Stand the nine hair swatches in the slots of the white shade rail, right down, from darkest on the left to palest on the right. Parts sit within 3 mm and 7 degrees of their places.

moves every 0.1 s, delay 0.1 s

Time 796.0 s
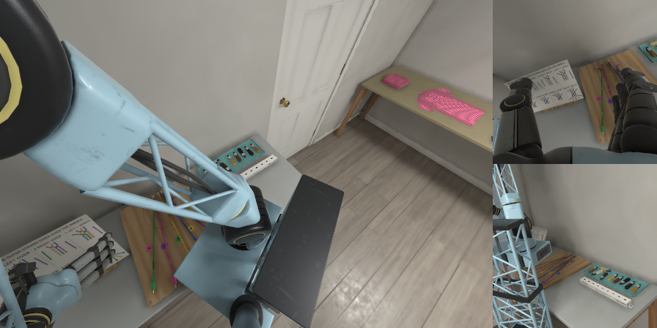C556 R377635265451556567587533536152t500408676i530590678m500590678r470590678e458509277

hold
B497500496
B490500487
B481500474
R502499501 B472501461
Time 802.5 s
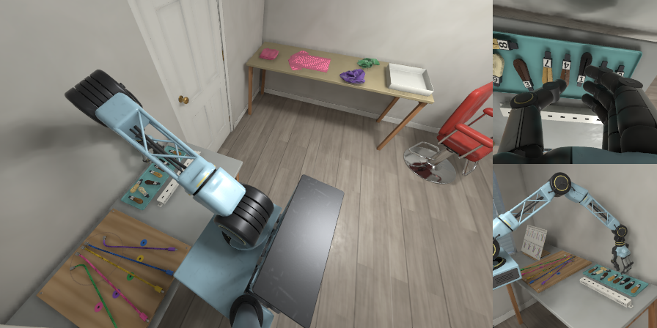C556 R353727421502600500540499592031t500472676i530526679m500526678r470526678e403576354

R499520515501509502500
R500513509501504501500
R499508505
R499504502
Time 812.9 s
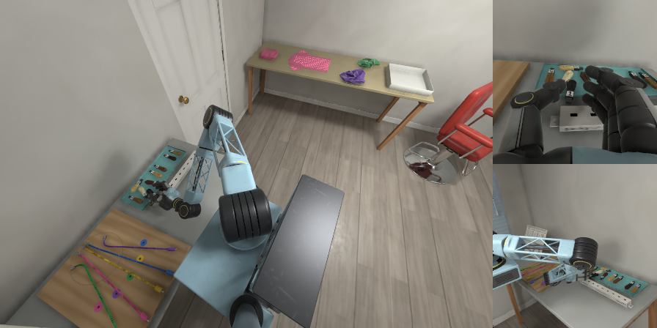C556 R368726357418534546547494588031t500472676i530526678m500526678r470526678e465638412

R487500505491504483500
R488500504490503483500
R489500504489503483500
R490501504489502483500
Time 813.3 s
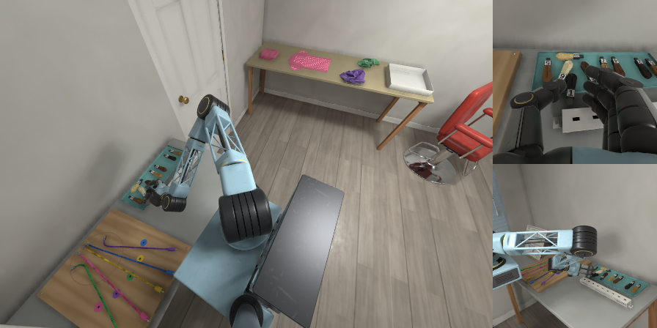C556 R364727359429555544549494587031t500472676i530526678m500526678r470526678e462624412

R491502504489502483500
R491501504489502483500e491461494
R492501504488501483500e493463493
R493502504488501483500e492465492
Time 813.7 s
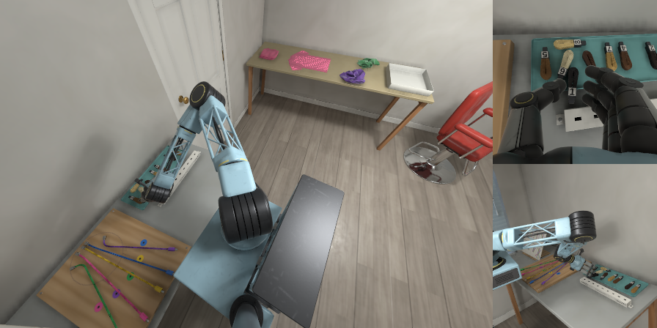C556 R361728360447577535551496586031t500472676i530526678m500526678r470526678e458609409

R493502504489501483500e488467490
R493502504489501483500e485469488
R493502504489501483500e486473489
R494503505489501484500
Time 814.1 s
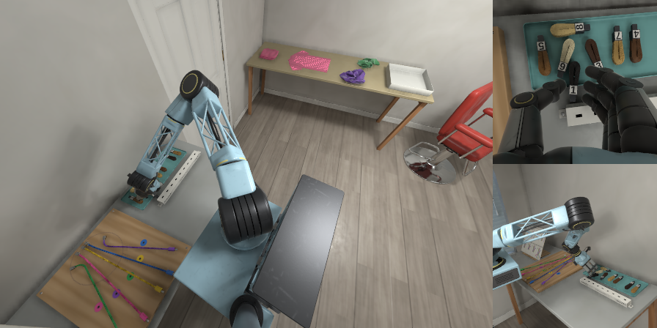C556 R358729361468592523551497586031t500472676i530526678m500526678r470526678e453597405

R494504504489500484500
R494504504489500484500
R495504503490500485500
R497504503491500488500
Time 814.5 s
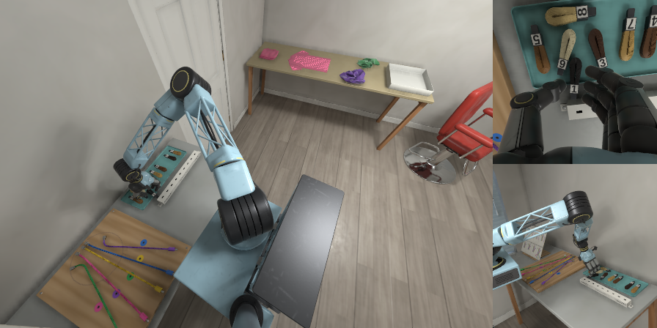C556 R356731362491599507551499586031t500472676i530526678m500526678r470526678e447595402

R498505503493500490500
R499504502496500493500
R499504500498500496500
R500503501499500498500
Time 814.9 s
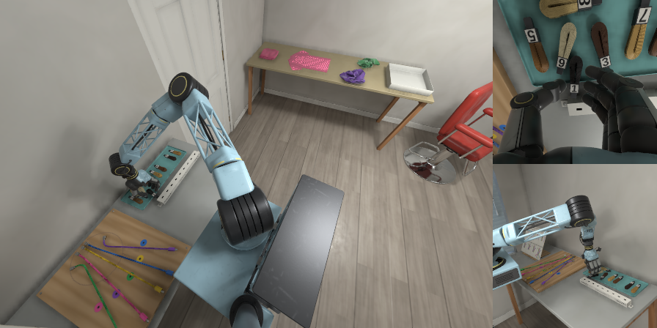C556 R355733363500600501551499586031t500472676i530526678m500526678r470526678e444600402

hold
hold
hold
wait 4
R498503502498501495500t500502500i500499500m500499500
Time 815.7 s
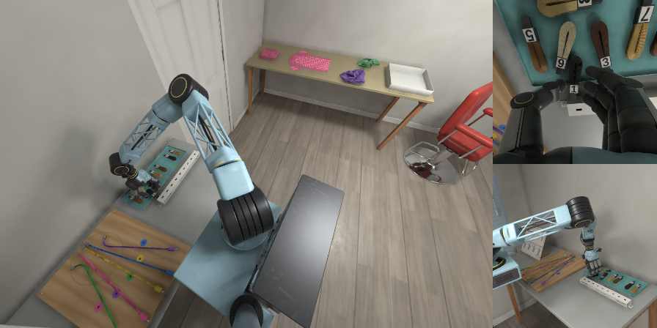C556 R355733363500600501551499586031t500472676i530526678m500526678r470526678e444601402

R495507504497502491500t500505498i500497499m500497499r500498499
R494510504497501490500t500502500i500498500m500498500r500498500
R495510503497501491500
R498509502
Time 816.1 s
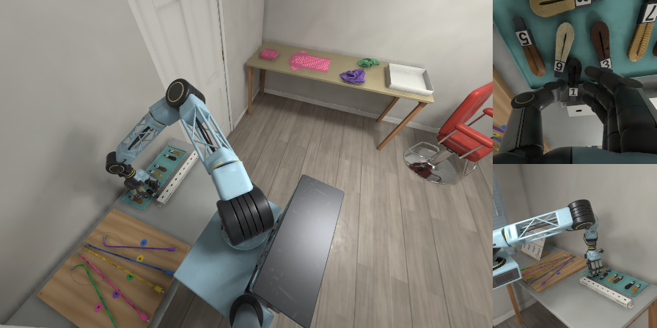C556 R354736365512599497553497585027t500474676i530524678m500524678r470525678e438607400

R500509500
R501507500
R500506499
R499504500
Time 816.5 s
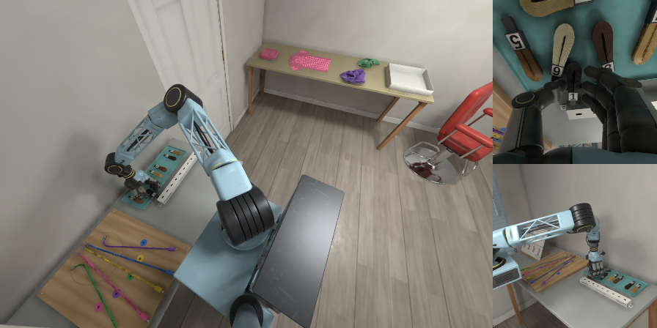C556 R354740365514599496553496585027t500474676i530524678m500524678r470525678e437610399

R499503500
hold
hold
hold
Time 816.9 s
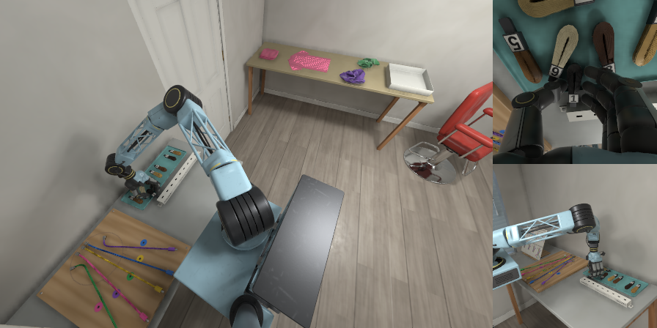C556 R353740365514599496553496585027t500474676i530524678m500524678r470525678e436610399

Rt500504500i500496500m500496500r500497500
Rt500506500i500495500m500494500r500495500
Rr500495500
Rt500501500i500495500m500499500r500495500
Ri500494500r500499500
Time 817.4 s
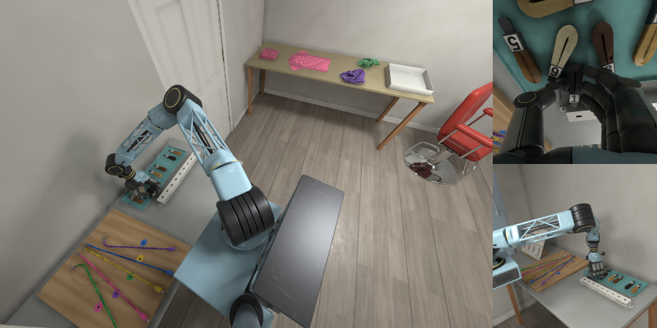C556 R353740365514599496553495584021t500477677i530523679m500521679r470520678e436610399

hold
Ri500493499m500499499
Ri500493499
Rt500505498i500496498m500497499r500498499
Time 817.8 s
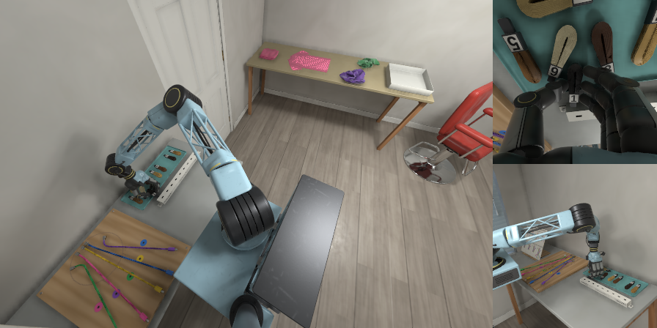C556 R353740365514599497553495584022t500476677i530522679m500521678r470520678e436610399

Rt500508497i500495498m500496499r500496499
hold
Rm500496499
Rm500495499
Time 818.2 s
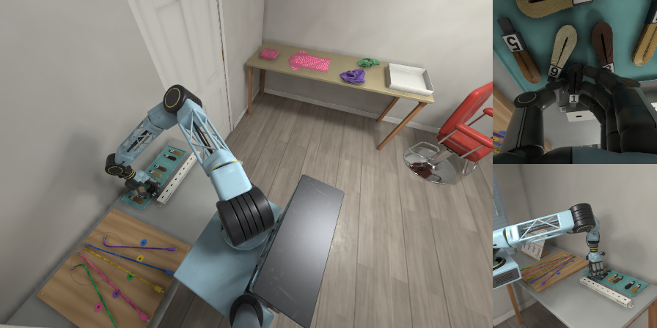C556 R353740365514599497553495584020t500478676i530522678m500521678r470520678e436610399

hold
hold
R500498499500500500500
R500494499501500502500
R501492499503500505500
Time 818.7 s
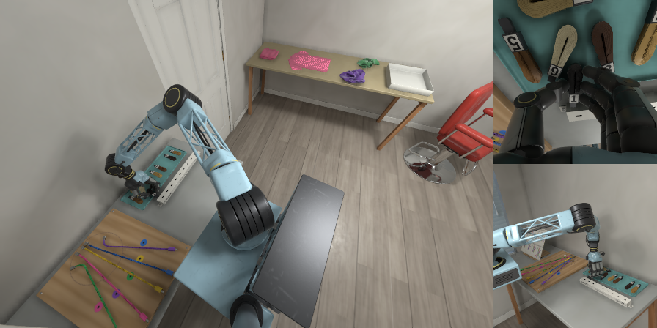C556 R354739365512599498554495584020t500477676i530521678m500521678r470520678e437608399

R502491499505499508500
R503491499507499511500e513479503
R504490498508499514500
R504490497509499515500
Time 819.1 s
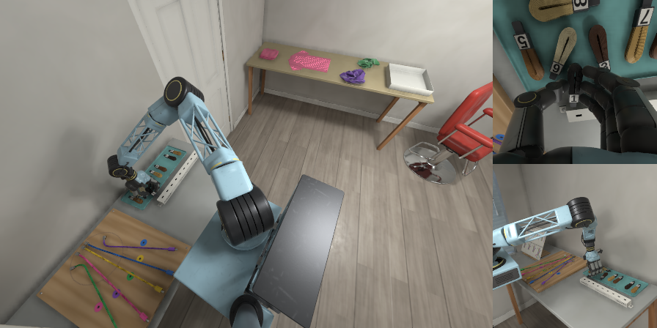C556 R354735364495599509553495585020t500477676i530521678m500521678r470520678e441600400

R504491497510498516500
R505494497510498515500
R505494497509499515500e512493504
R505494497509499515500
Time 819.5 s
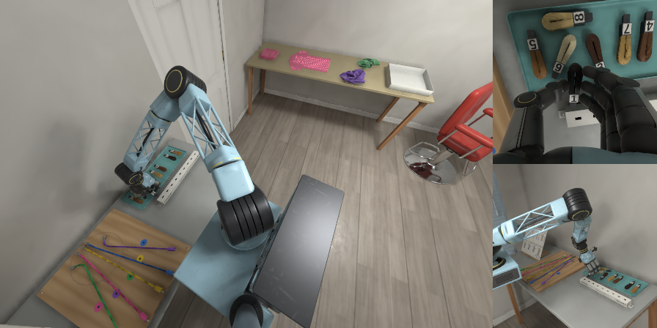C556 R356731363473594522552495585020t500477676i530521678m500521678r470520678e445592400

R505495497509498515500
R505495497509498515500
R505495497509499516500
R506496497509499516500
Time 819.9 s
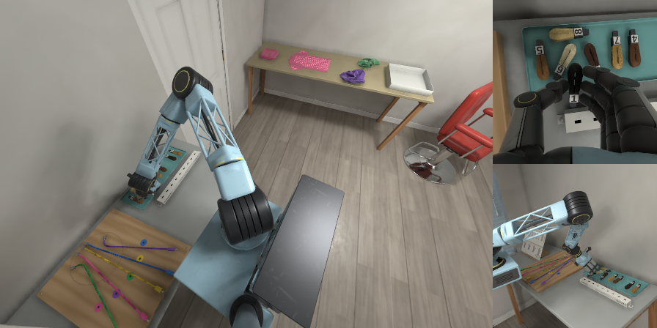C556 R358729362453582532551496586020t500477676i530521678m500521678r470520678e451597404

R506496497510499516500e512534512
R506496497510499516500e513538512
R507496497510498516500e512538510
R508497497510498516500r500496498e508536507
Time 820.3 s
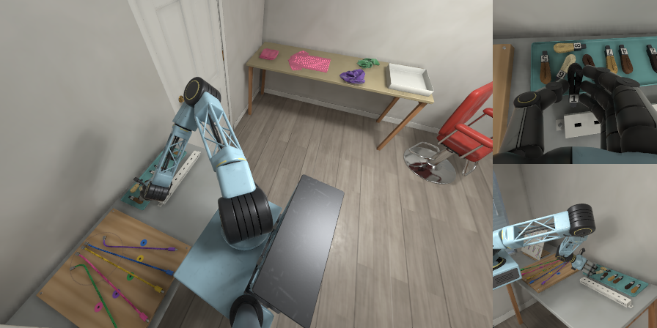C556 R360727361437567539550496587020t500477676i530521678m500521678r470520678e456610409

R508496497510499517500
R508496497510499517500
R510496496510499517500
R512496496510499516500
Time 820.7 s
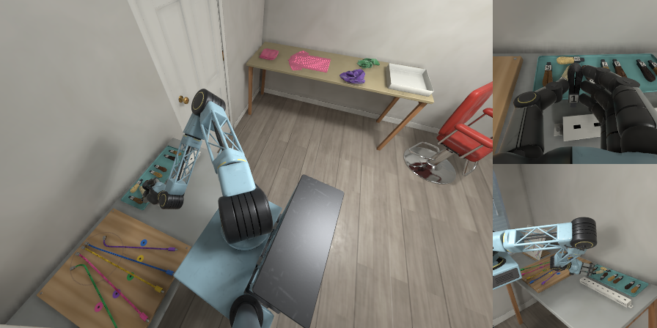C556 R363724359421541545548497588020t500477676i530521678m500520678r470519678e459624410

R513497495510499516500
R515496495510499517500
R518495494509499517500
R522496493508499516500e507533500
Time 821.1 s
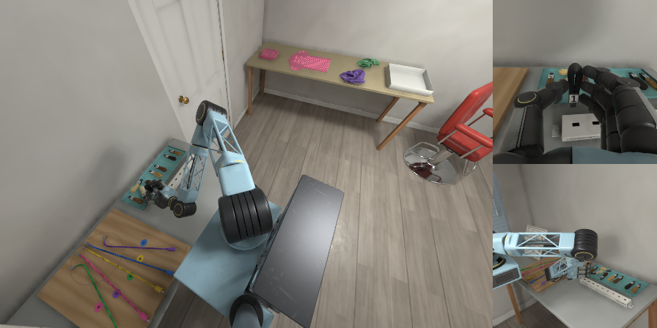C556 R370721356413516546547497588020t500477676i530521678m500520678r470519678e460637410

R523498493507499514500e518538501
R521502494505500511500e526541501
R518505495504500508500e528538500
R511508497e525529500
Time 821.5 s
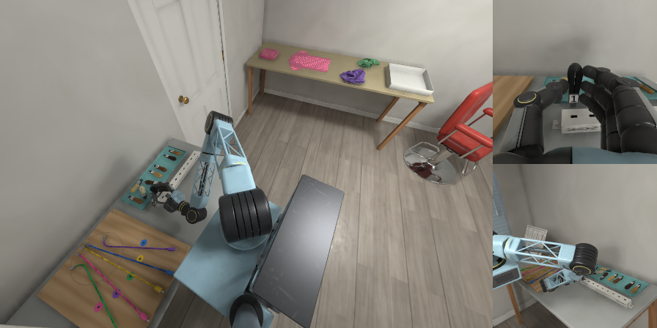C556 R378721353411501546546499589020t500477676i530521678m500520678r470519678e469652411

R505508499e518520499
R501506501e510511499
Re503504499
hold
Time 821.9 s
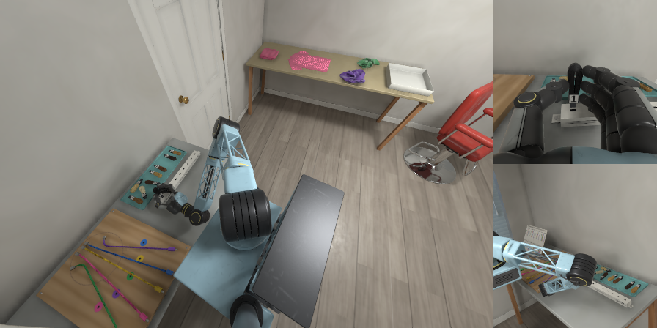C556 R379723353411500546546498589020t500477676i530521678m500520678r470519678e474657411

hold
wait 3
R500501500
R501503500500500501500
R501505501
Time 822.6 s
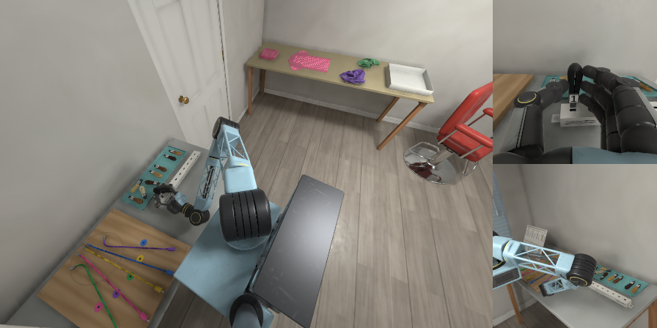C556 R379724353411500546546499589020t500477676i530521678m500520678r470519678e474658410

R500505501500501501500
R500504500
R500504500
R500503500
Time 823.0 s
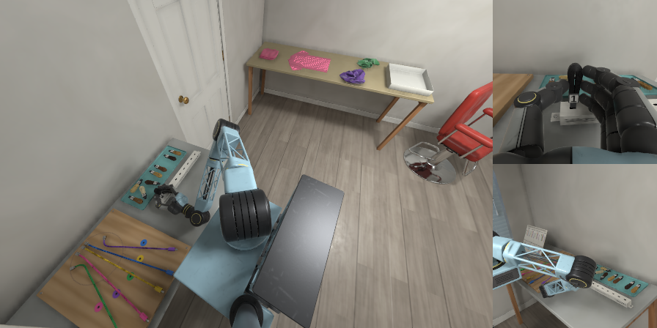C556 R379726354412499547547499588020t500477676i530521678m500520678r470519678e474660410

R500503500
R500503500
R500504500
R500505500
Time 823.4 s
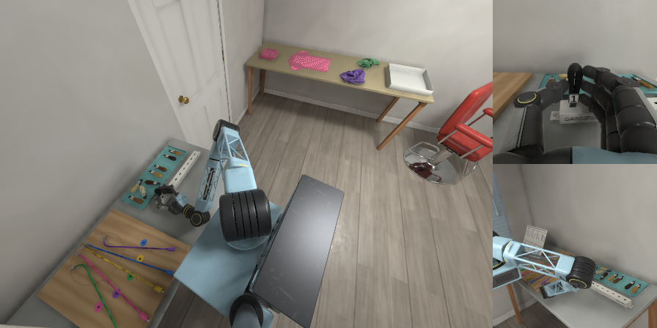C556 R379727354412499547547499588020t500477676i530521678m500520678r470519678e474661409

R500505499
R500505500
R500505500
R500504500
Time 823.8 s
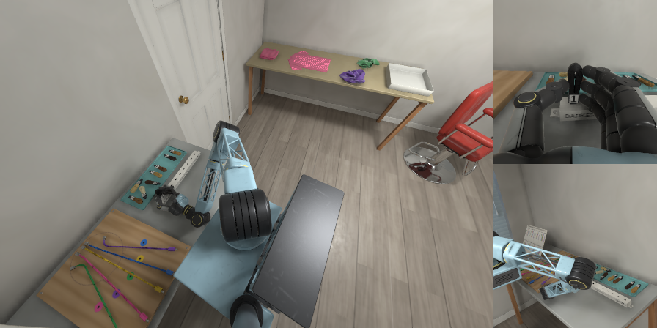C556 R379729353412499547547499588020t500477676i530521678m500520678r470519678e474663409

R500503500
hold
hold
Rt500505499r500497500
Rt500502500i500499500m500498500r500499500
